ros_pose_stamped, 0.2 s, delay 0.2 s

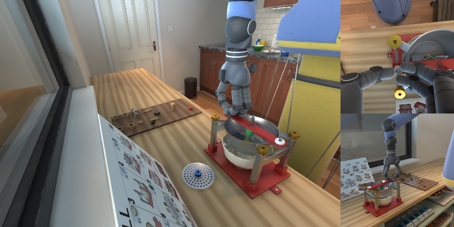R 599 -60 167, 0 0 -100, 28 96 0, 6, tips 0 -17 158, 15 15 160, -15 8 160. Base. Camera 1030 261 455, -44 -75 -49, -84 54 -6
pose: {position: {x: 0.5989, y: -0.0597, z: 0.1668}, orientation: {x: 0.139, y: 0.990, z: 0.001, w: 0.001}}
gripper: {position: 0.0057}
thumb: {thumb_x: 0.0000, thumb_y: -0.0167, thumb_z: 0.1585}
index: {index_x: 0.0152, index_y: 0.0151, index_z: 0.1602}
middle: {middle_x: -0.0152, middle_y: 0.0080, middle_z: 0.1600}
base: {forward: 0.0000, left: 0.0000, turn_left: 0.000}

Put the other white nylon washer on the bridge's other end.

pose: {position: {x: 0.5990, y: -0.0597, z: 0.1694}, orientation: {x: 0.138, y: 0.990, z: 0.001, w: 0.000}}
gripper: {position: 0.0225}
thumb: {thumb_x: 0.0000, thumb_y: -0.0257, thumb_z: 0.1584}
index: {index_x: 0.0152, index_y: 0.0240, index_z: 0.1602}
middle: {middle_x: -0.0152, middle_y: 0.0220, middle_z: 0.1599}
